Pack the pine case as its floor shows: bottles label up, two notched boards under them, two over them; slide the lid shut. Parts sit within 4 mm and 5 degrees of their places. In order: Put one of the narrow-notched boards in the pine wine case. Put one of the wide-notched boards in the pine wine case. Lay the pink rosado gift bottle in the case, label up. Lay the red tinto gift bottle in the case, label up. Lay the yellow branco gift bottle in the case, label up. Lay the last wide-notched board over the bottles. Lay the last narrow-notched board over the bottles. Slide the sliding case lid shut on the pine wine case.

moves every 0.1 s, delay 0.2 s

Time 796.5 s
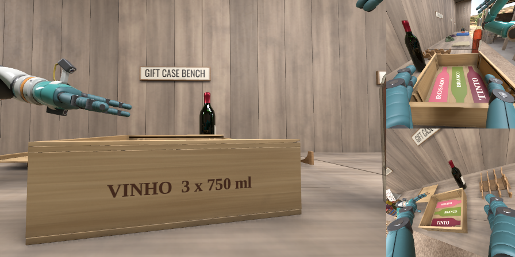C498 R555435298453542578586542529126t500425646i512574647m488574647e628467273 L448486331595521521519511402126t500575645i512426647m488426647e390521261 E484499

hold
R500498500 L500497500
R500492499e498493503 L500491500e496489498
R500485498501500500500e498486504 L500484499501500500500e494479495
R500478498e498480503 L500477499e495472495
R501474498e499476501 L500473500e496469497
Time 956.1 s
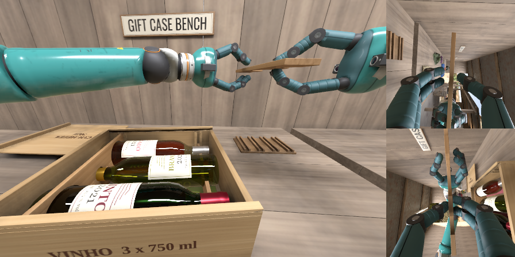C520 R537494319409500542501600501002t500490645i512510646m488510646e618515228 L529494347596502527502400499023t500521645i512480647m488481646e413499287 E505521

Lt500495500i500506500m500504500
L501500500t500495500i500506500m500504500
Lt500495500i500506500m500505500
L500500500t500495500i500506500m500505500
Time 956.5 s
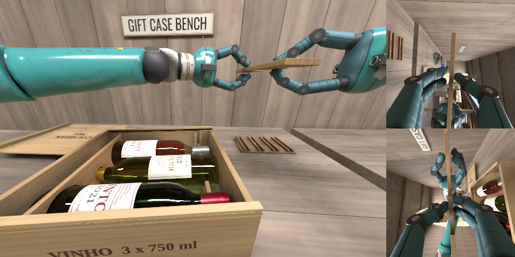C520 R537494319409500542501600501002t500490645i512510646m488510646e618515228 L529494347596502528502400499012t500515645i512486647m488486646e413499287 E505521

Lt500501500i500501499m500505500
Lt500498499i500503499m500501500
Lt500491496i500507497m500504498
Lt500484493i500512496m500509496
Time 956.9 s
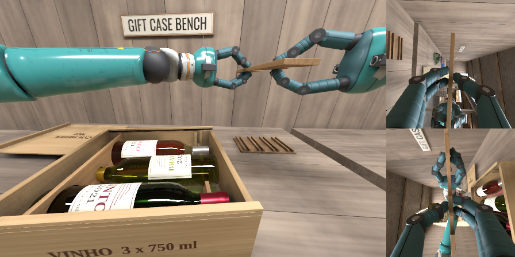C520 R537494319409500542501600500002t500490645i512510646m488510646e618515228 L529494347596502527502400499005t500512646i512490648m488490647e413499287 E505521

Lt500480490i500515493m500513493
Lt500482491m500513494
Lt500482491i500515493
L501500500
hold
L501500501
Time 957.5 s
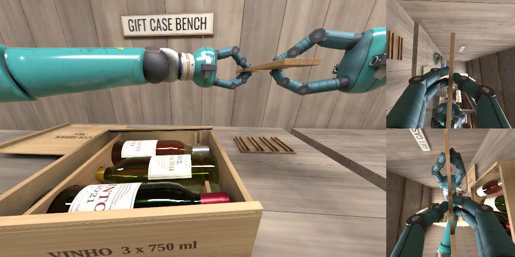C520 R537494319409500542501600500002t500490645i512510646m488510646e618515228 L529494347596502528502400499002t500510645i512491647m488491646e413499287 E505521

hold
L500500500
R500500500 L499500500
hold
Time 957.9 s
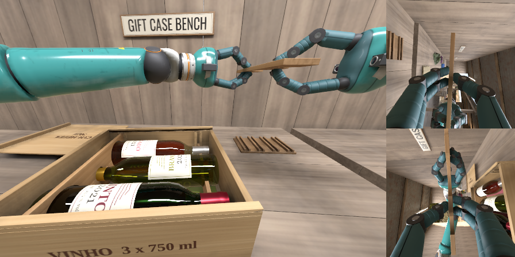C520 R537494319409500542501600500002t500490645i512510646m488510646e618515228 L530494347596502527502400499002t500510645i512491647m488491646e413499287 E505521

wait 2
Rt500508497i500492497m500494498
R501500499t500501500i500499500m500499500
R502500499t500499500i500501500m500501500
R502500499t500498500i500503500m500503500
R505500498t500497499i500504499m500504499
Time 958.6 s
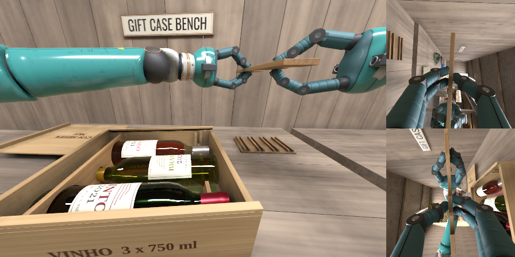C520 R538494319409500542501600501004t500489645i512510647m488511646e618516228 L529494347596502527502400499002t500510645i512491647m488491646e413499287 E505521

R510499495t500492499i500508499m500508499 L500500499500500501500
R520498492t500492500i500507500m500507500 L498501498500500504500
R529495490 L496503496500500508500
R538487490 L492506494499500514500
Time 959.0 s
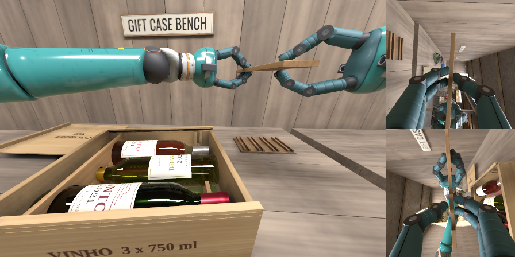C520 R540494318409500542500600500013t500485645i512515646m488515646e619515226 L529494347596502528503400499002t500510645i512491647m488491646e413498287 E505521

R544477492e513483485 L488510492498500519500
R548470494t500499500 L485511492498500523500
R547469496 L484513491498500525500
R536475497e505490500 L483514491497500525500
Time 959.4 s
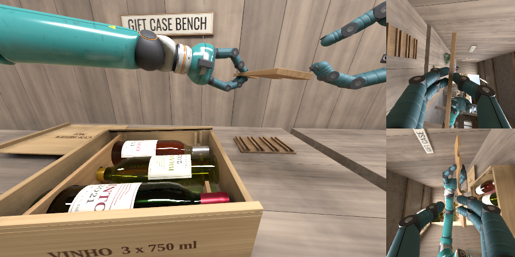C520 R556488314409500542501600501023t500480645i512520647m488520646e624511219 L526497345594521528522402500002t500510645i512491647m488491646e408480290 E505521

R523482498e500499503 L484514491497500526500
R511492500e499503503 L484513492497500526500
Re499501501 L485512491498500526500
L485515491498500526500
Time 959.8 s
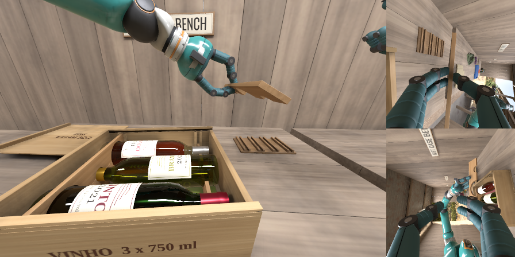C520 R572477312409500542501600500024t500479645i512520647m488520646e626507218 L519504341580554526556417503002t500510645i512491647m488491646e411451288 E505521

L486511491498500525500
R500501500 L486515491497500525500e533476494
L487513491498500524500
L488512491498500524500
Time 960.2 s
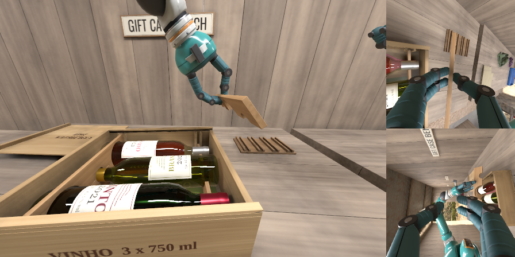C520 R572477312409500542500600501024t500479645i512520647m488520646e626507219 L512510337554581524582444506002t500510645i512491647m488491646e422435285 E505521

R500500500 L487513491498500523500
L488512492498500521500
L490511493498500520500
L492509495498500515500
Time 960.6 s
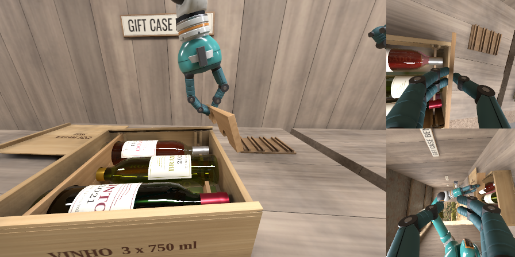C520 R573476312409500542500600501024t500479645i512520647m488520646e626507219 L505516333522595522597476507002t500510645i512491647m488491646e437428283 E505521

L495505496499500509500
L497502498500500505500
hold
hold
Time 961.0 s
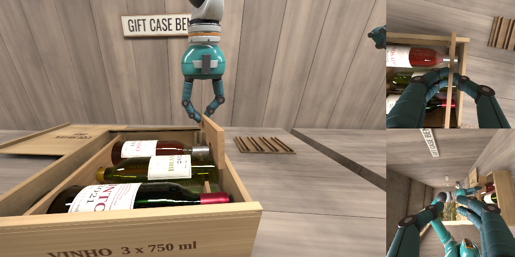C520 R573476312409500542500600501024t500479645i512520647m488520646e626507219 L501520330500598519600499507002t500510645i512491647m488491646e446428282 E505521

hold
L501500500502498497500
L501502499503497495500
L500507498502498496500
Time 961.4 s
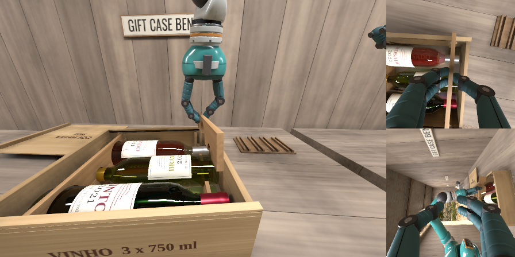C520 R573476312409500542500600501024t500479645i512520647m488520646e626507219 L501520330498598520600501507002t500510645i512491647m488491646e447428282 E505521

L500514499
L500517500
L501514501
L500509502501500500500
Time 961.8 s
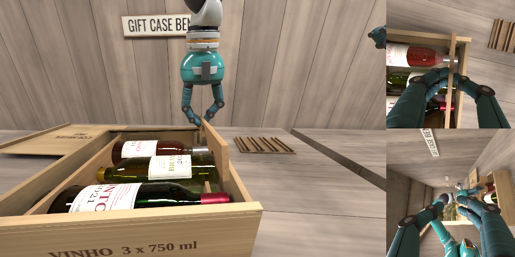C520 R573476312409500542500600501024t500479645i512520647m488520646e626507219 L501524330503597523599495510002t500510645i512491647m488491646e446428282 E505521

L500505502502500500500
L500504501503500500500
L500505501503500500500
L500505501502500500500
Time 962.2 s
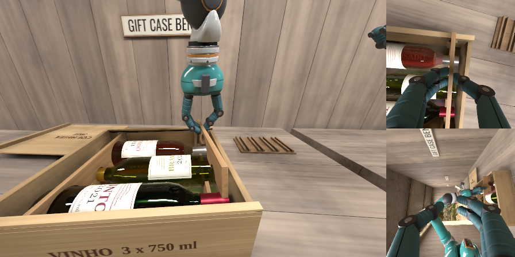C520 R573476312409500542500600501024t500479645i512520647m488520646e626507219 L501528330502597524599495510002t500510645i512491647m488491646e448430283 E505521

hold
hold
hold
hold
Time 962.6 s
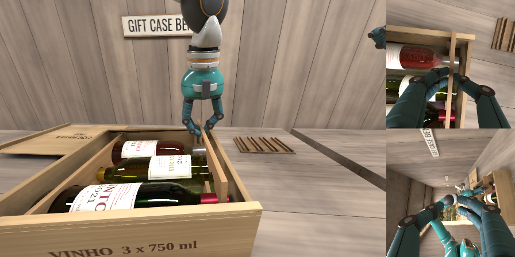C520 R573476312409500542500600501024t500479645i512520647m488520646e626507219 L501529330502596527599495510002t500510645i512491646m488491646e449429283 E505521

L499501503i500514494m500514493
L498501503501501501500
L498505503504501501500
L499508501507501500500
L499510501506500500500e508499498
L500510502503500500500e502504502
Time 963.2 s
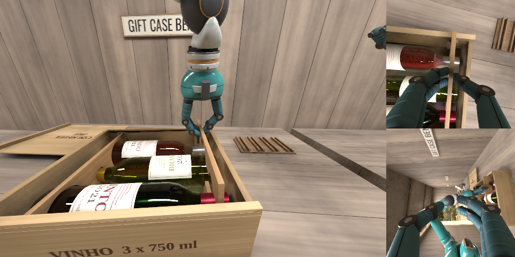C520 R573476312409500542500600501024t500479645i512520647m488520646e626507219 L501530330502596529599495509002t500510645i512491646m488491646e450428282 E505521

L499509503
L500505503
hold
hold
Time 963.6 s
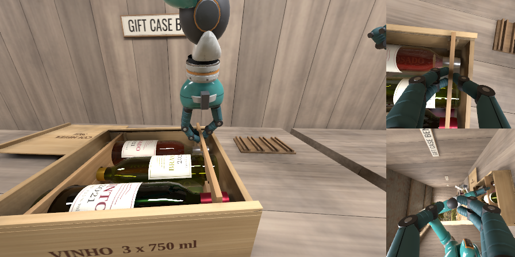C520 R573476312409500542500600501024t500479645i512520647m488520646e626507219 L501534330502594534599495508002t500510645i512491647m488491646e452428281 E505521

L500499501
hold
L500500501
L500504501
L501509500e499508505
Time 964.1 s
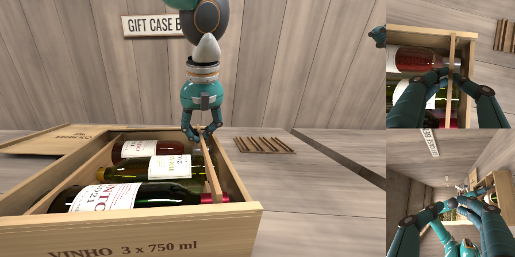C520 R573476312409500542500600501024t500479645i512520647m488520646e626507219 L501534330502594534600495508002t500510645i512491647m488491646e452428281 E505521

L501514500e497513508
L500515500e499512507
L500511500
L499508500
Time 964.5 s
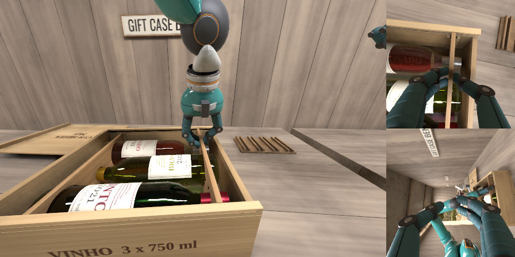C520 R573476312409500542500600501024t500479645i512520647m488520646e626507219 L501538330502594535599495509002t500510645i512491647m488491646e452431283 E505521

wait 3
Lt500491496i500507497m500507497
L499501500t500500501i500501500m500501500
Lt500501500i500498500m500499500
L500500500t500502500i500497500m500497500
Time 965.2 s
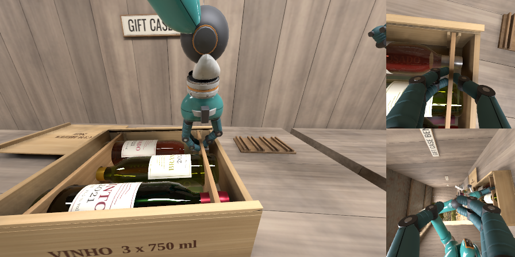C520 R573476312409500542500600501024t500479645i512520647m488520646e626507219 L501540330502594535599495508004t500511646i512491647m488490646e452433284 E505521

L500497499t500503499i500496500m500496500
L500493497t500504499i500494500m500495500
L500486496t500504500
L500480495
L500475494m500499501
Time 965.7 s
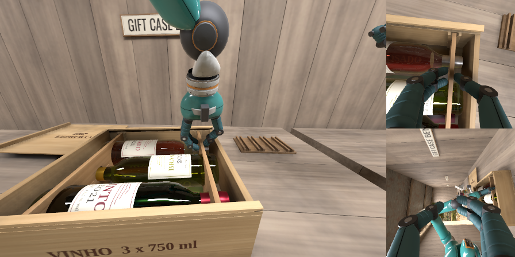C520 R573476312409500542500600501024t500479645i512520647m488520646e626506219 L501538329502594535599495509011t500515645i512486647m488486646e452432284 E505521

L500472495
L499476497
L500483498
L500492499
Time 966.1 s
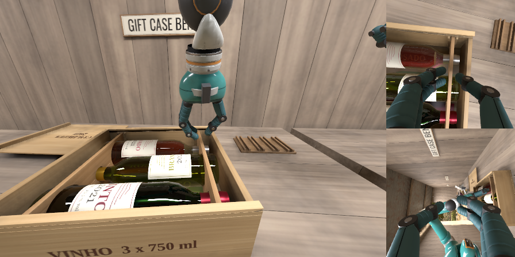C520 R573476312409500542500600501024t500479645i512520647m488520646e626506219 L501528327502594535599495509017t500517646i512483647m488484647e448425281 E505521

hold
L500500500
hold
hold
hold
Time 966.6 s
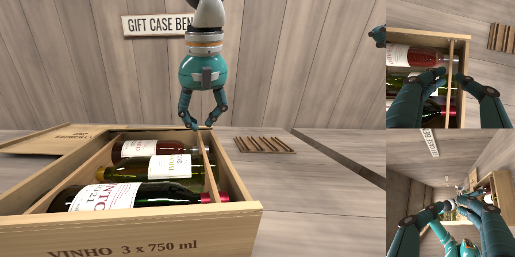C520 R573476312409500542500600501024t500479645i512520647m488520646e626506219 L501523326502594535599495508017t500517646i512483647m488484647e446423280 E505521

B500501499
B499503498
B498507496
B498511493
B497515490
B496518488
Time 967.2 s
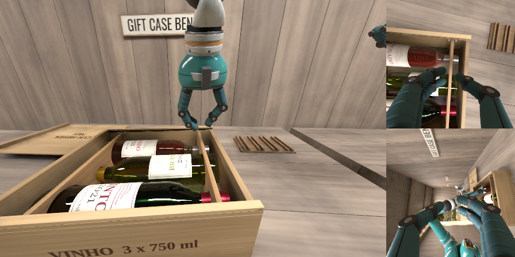C520 R573476312409500542500600501024t500479645i512520647m488520646e626506219 L501523326502594535599495509017t500517646i512483647m488484647e446423279 E505521

B496521486
B495524484
B495527482
B494530480
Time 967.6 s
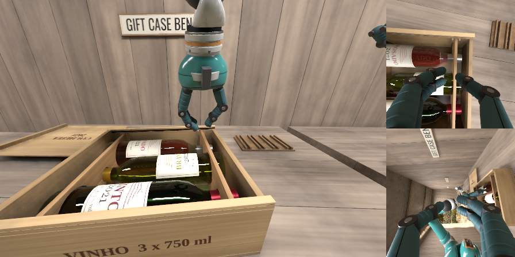C520 R573476312409500542500600501024t500479645i512520647m488520646e626506219 L501523326502594535599495509017t500517646i512483647m488484647e446423280 E505521

B494533479
B493534478
B493535477
B493536476
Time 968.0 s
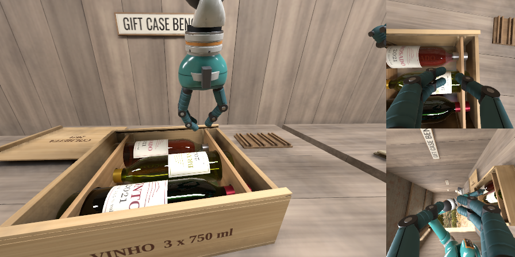C520 R573476312409500542500600501024t500479645i512520647m488520646e626506219 L501523326502594535599495509017t500517646i512483647m488484647e446423280 E505521

B493538475
B493539474
B492539474
B492539474
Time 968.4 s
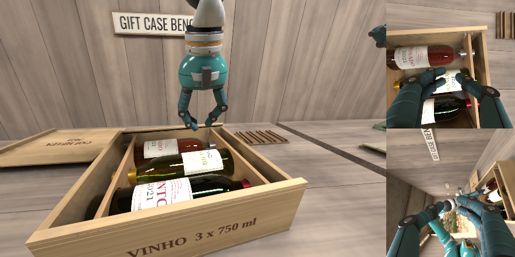C520 R573476312409500542500600501024t500479645i512520647m488520646e626506219 L501523326502594535599495509017t500517646i512483647m488484647e446423280 E505521

B493538475
B493537476
B493536477
B493534477
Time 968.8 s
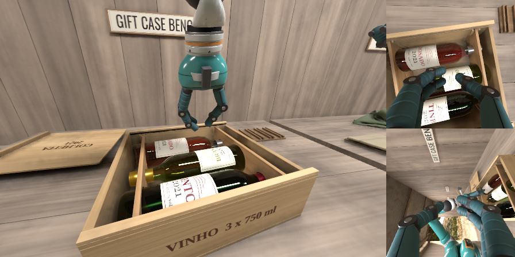C520 R573476312409500542500600501024t500479645i512520647m488520646e626507219 L501523326502594535599495509017t500517646i512483647m488484647e446423280 E505521

B494532478
B494530480
B494528482
B495526483
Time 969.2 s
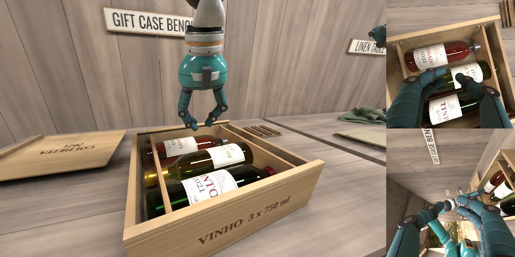C520 R573476312409500542500600501024t500479645i512520647m488520646e626507219 L501523326502594535599495509017t500517646i512483647m488484647e447423280 E505521

B496522485
B496519488
B497515490
B497512492
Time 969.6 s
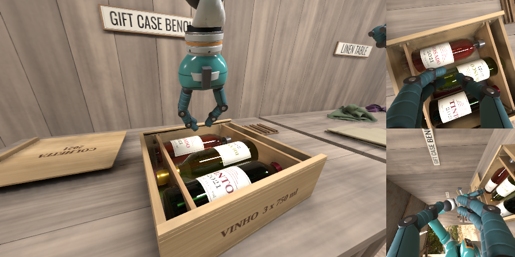C520 R573476312409500542501600501024t500479645i512520647m488520646e627507219 L501523326502594535599495509017t500517646i512483647m488484647e447423280 E505521

B498508495
B499504497
hold
hold
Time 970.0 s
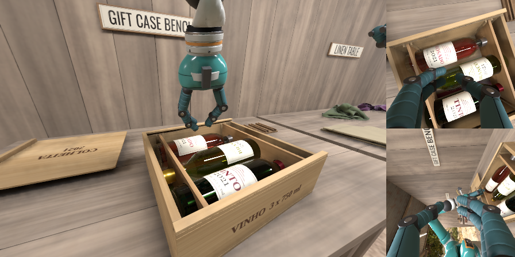C520 R573476312409500542501600501024t500479645i512520647m488520646e626507219 L501523326502594535599495508017t500517646i512483647m488484647e447423280 E505521

hold
hold
hold
E507500
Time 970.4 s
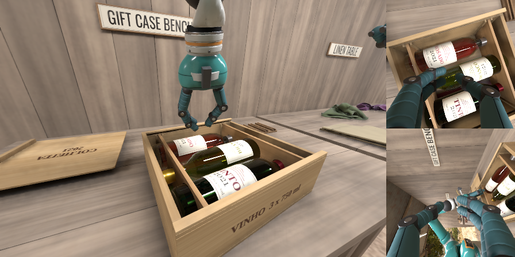C520 R573476312409500542500600501024t500479645i512520647m488520646e626506219 L501523326502594535599495509017t500517646i512483647m488484647e446423280 E505521

E529500
E561500
E593500
E614500
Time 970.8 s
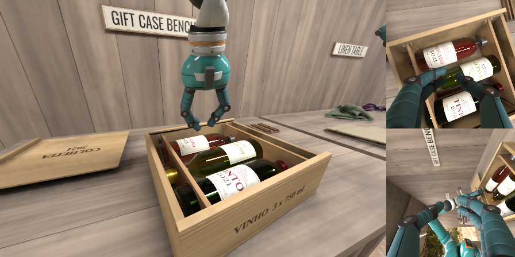C520 R575476309411500545500600501024t500479645i512520647m488520646e626506214 L504523326503594535600495505017t500517646i512483647m488484647e448423281 E506521

E618500
E603500
E571500
hold
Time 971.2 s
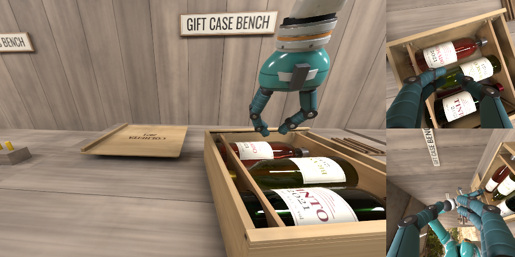C520 R602476268438500579501600500024t500479645i512520647m488520646e608506160 L545523313518594530592495462017t500517646i512483647m488484647e475423296 E532521

hold
hold
hold
hold
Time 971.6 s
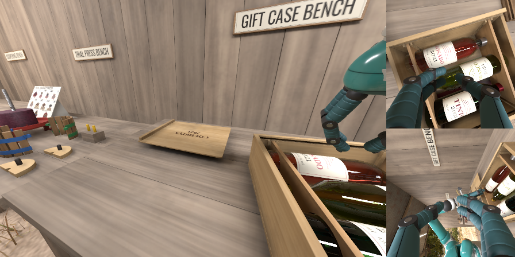C520 R608476241459500591501600500024t500479645i512520647m488520646e588506135 L564523299524594525581495441017t500517646i512483647m488484647e492423299 E545521

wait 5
L493498506t500508500i500492500m500492500
L484495514499499499500t500510500i500491500m500490500
L472491526497498499500t500508500
L462488535496498499500e454494534
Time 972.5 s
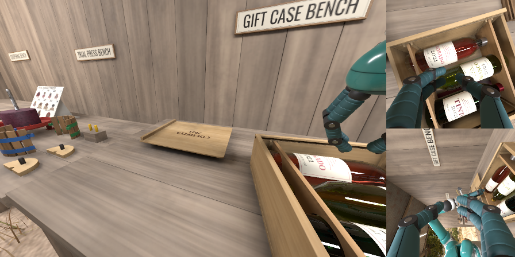C520 R609476240460500591501600500024t500479645i512520647m488520646e587506135 L563523299524594525580495441020t500519646i512482647m488482647e491423300 E546521

L456486540496498498500e441498540
L454486542496498498500e435507541
L452487543496497499500e433510534
L452489544495497499500e431515528
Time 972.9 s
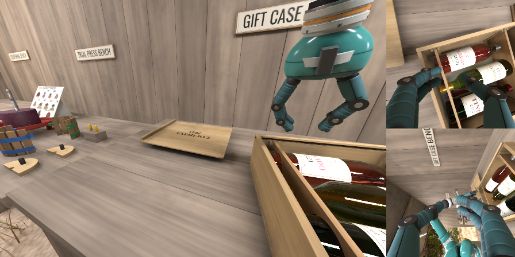C520 R608476240460500591501600500024t500479645i512520647m488520646e587507135 L548518313526594521582490444035t500527646i512475647m488474647e472420313 E546521

L452493544495497499500e434521522
L451501545496497499500e440522515
L452504545496497498500e442524509
L452506544496497499500e445526505
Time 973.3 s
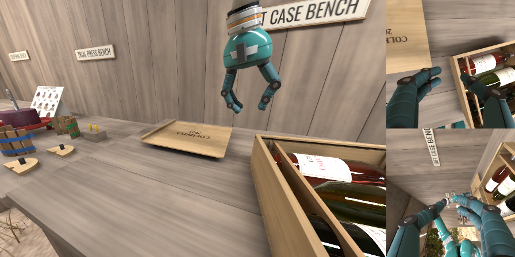C520 R609476240460500591501600500024t500479645i512520647m488520646e587507135 L527514332528595515584484448036t500527646i512474647m488474647e443427326 E546521

L451505545496497499500e451521499
L451507544496497499500e460518496
L452507544496497498500e467516495
L453508543496498498500e474513495
